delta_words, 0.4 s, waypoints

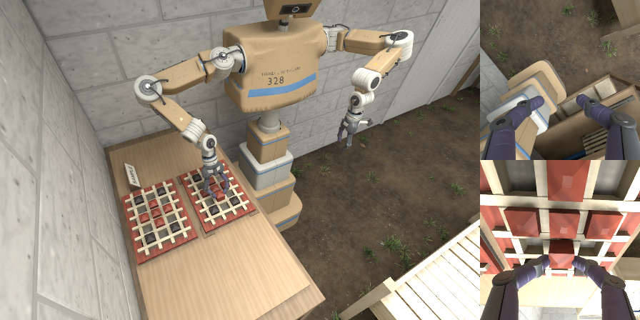R -78 846 604, 19 92 -35, 88 -1 48, 28, tips 0 -21 145, 0 24 146. L 465 741 804, 0 100 0, -2 0 -100, 45, tips 0 31 146, 0 -31 146. Base. Camera 1718, 1 73 69, 100 -1 0

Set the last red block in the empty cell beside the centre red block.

R down 11 away 1 tipaway 0 close 15t500519493i500473489 L right 0 close 1t500500500i500500500 B500500500
